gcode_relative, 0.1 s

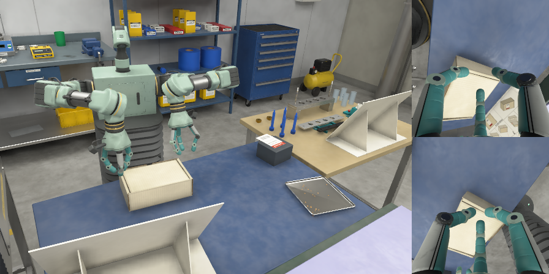R 598 -107 148, 3 0 -100, -100 -6 -3, 20, tips 0 -18 147, 16 9 146, -15 9 146. L 514 152 137, 32 8 -95, 43 87 22, 49, tips 0 33 147, 28 -16 146, -28 -17 146. Base. Camera 1527 -178 764, -82 33 -47, 36 93 4

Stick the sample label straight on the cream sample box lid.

T1 G91 G1 X0.0 Y0.0 Z0.0 A0.0 B0.0 C0.0 S19.7
T2 G91 G1 X-1.4 Y23.5 Z3.1 A1.8 B-1.4 C-1.7 S49.6
